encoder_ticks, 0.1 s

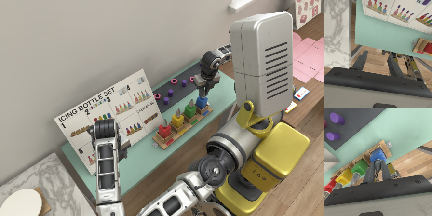R joints 92 49 -84 128 -85 95 -78, 332 -154 133, 0 0 -100, -39 -92 0, 18. L joints 113 87 -93 122 101 -105 34, 320 370 193, 1 0 -100, -5 -100 0, 57. Torso joints 413. Base. Camera -37 497 947, 43 -43 -79, -70 -71 0
3092,2602,1091,3505,1084,3127,1166,18,3329,3033,988,3432,3198,848,2432,57,413,0,0,2048

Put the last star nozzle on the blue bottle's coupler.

3091,2602,1090,3506,1083,3126,1167,34,3329,3033,988,3431,3198,848,2432,57,413,0,0,2048
